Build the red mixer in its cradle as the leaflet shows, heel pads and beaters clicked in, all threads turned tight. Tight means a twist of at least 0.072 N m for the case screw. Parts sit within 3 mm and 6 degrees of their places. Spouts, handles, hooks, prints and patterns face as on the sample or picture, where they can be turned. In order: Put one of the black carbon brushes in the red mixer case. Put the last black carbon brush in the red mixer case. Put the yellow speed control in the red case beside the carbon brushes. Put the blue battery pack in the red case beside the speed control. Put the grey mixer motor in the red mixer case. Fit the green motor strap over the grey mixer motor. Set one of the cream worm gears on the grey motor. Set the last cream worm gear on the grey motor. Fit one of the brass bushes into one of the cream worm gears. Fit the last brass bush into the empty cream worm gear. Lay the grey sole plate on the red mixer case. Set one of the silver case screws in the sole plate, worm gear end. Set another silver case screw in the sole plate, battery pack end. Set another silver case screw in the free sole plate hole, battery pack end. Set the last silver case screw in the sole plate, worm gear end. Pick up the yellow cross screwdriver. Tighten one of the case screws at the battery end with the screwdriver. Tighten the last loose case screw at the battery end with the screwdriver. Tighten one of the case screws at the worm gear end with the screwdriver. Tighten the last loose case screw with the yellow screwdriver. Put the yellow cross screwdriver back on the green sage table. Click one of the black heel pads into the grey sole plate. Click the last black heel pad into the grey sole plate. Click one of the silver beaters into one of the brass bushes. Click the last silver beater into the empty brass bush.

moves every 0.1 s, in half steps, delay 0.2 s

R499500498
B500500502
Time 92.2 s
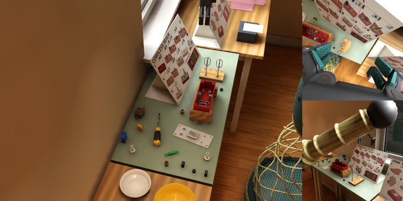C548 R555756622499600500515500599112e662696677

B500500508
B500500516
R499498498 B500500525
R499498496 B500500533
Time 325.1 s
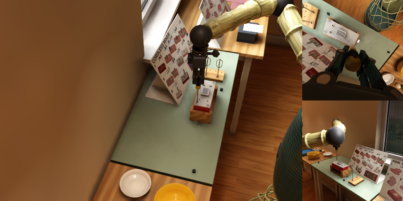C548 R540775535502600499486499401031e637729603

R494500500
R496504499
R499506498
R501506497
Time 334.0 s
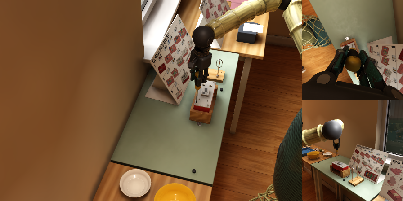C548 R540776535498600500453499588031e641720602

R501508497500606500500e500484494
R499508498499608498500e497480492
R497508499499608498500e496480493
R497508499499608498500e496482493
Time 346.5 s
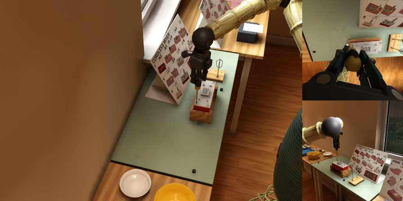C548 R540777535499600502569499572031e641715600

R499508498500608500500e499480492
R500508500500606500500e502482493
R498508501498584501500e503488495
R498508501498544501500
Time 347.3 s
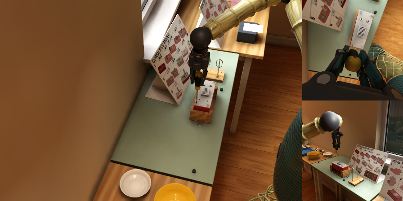C548 R540777535501600502594499466031e640708597

R502490499500462500500
R501492497498418501500e501518508
R501498497498398501500e500528513
R500500500500396500500
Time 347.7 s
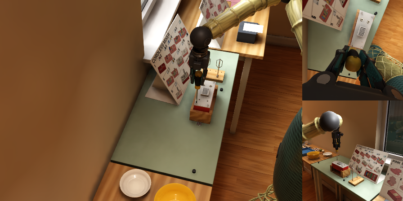C548 R540776535501600502597499476031e641707597

R503500501500396500500e503522509
R504498499500398500500
R502500499498398501500e503524509
R499500498498396501500
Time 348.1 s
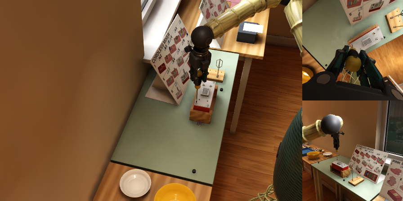C548 R540775535500600502587499550031e641712599

R500502500500396500500e501524508
R500500500500398500500
R500498500500398500500e501522508
R500498500498396501500
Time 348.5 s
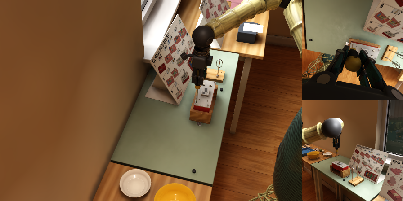C548 R541775535498600501527499596031e641717601

R500500500498396501500e500520506
R500500500498398501500
R498500501501398502500e497520505
R497500499501396502500
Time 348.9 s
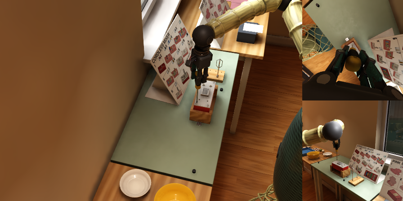C548 R541775535498600499453500588031e641721602

R497498499500396500500e495516504
R499498498498398501500
R499500498498398501500e495516504
R497500499500396500500
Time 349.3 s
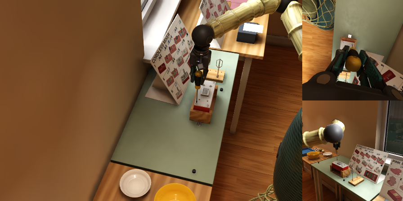C548 R540775536499600499405499531031e640725603

R497500499500396500500e491516503
R497498499500398500500
R499500498498398501500e492516503
R499498496498396501500
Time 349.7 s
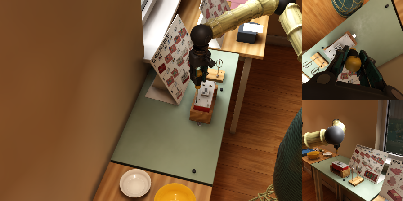C548 R540775536500600498410499456031e639728604

R499500496498398501500e492512501
R499506498500422500500
R499514498500456500500
R499512498500514500500e501506502
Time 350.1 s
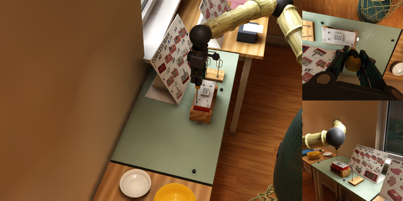C548 R540775535502600498465499406031e637730604

R502508499500570500500e507502502
R500508500500598500500e509498501
R501506502500606500500e508492499
R500506500500608500500
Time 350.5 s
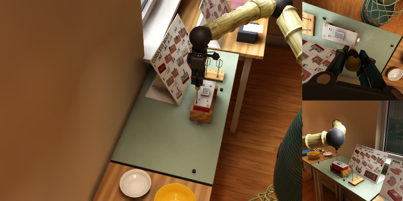C548 R540777535501600499461500408031e637731604

R502508499502608499500e510488499
R502508499502606499500e508492499
R500508500499606498500e508490499
R500508500499608498500e506486498
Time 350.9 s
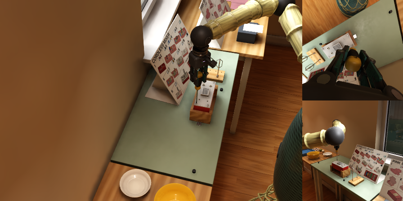C548 R540777535500600498408499461031e639728604

R500500500500484500500e501506502
hold
R498500501500456500500
hold
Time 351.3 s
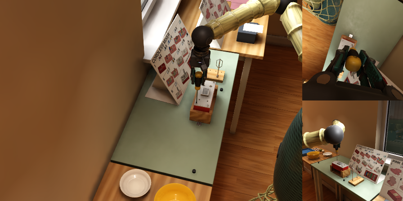C548 R540777535499600498401499510031e640727604

hold
R499500498503508501500
R500498500500516500500
R500492500500514500500
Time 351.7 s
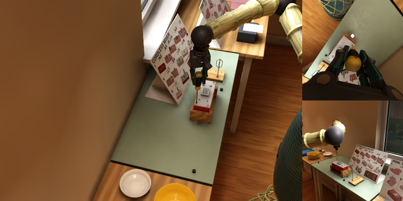C548 R540777535499600498400499491031e639728604

R501486497
R501482497
R501480497500492500500
R505482496500456500500
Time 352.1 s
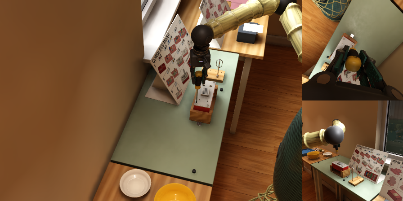C548 R540775536499600498400499499031e640727603

R513486494500418500500e498508501
R522492489502398499500e504514505
R529496486500394500500e508516506
R533498485500394500500e513516506
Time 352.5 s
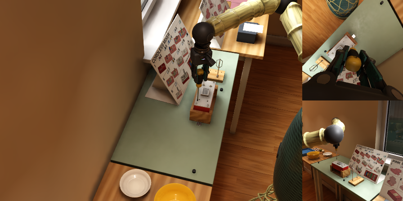C548 R542772535500600498405499468031e640726603

R534502487500396500500e513520506
R528508489500396500500e513518506
R520510491500402500500e508514504
R511506494500438500500e506512504
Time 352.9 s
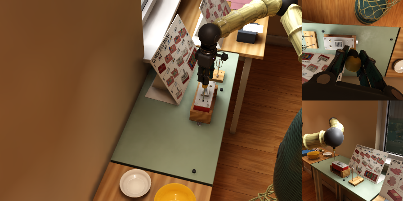C548 R548772532500600500455500411031e642730605

R504502499500478500500
hold
hold
hold
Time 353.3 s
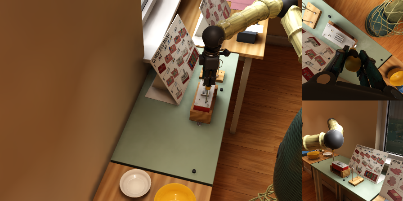C548 R551773531500600501501501400031e643733605

R503500497
R507502496
R511504496500498500500
R511504496
R506504498
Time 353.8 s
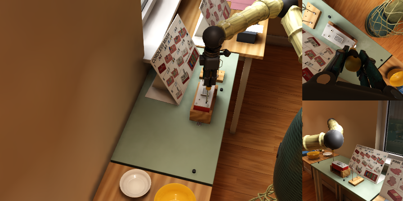C548 R552774531500600501500501400031e644733605

R502506499
R499506498
R499506498
R499506498
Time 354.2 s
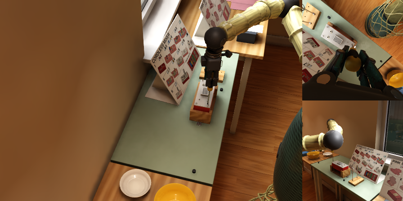C548 R553775531500600501501500400031e645733606

R499498498
hold
hold
hold
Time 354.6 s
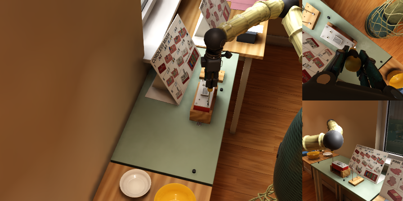C548 R553775531501600501501501400031e645733606

hold
hold
R499502498500544500500
R499504498500588500500e504492499
R499502496500604500500
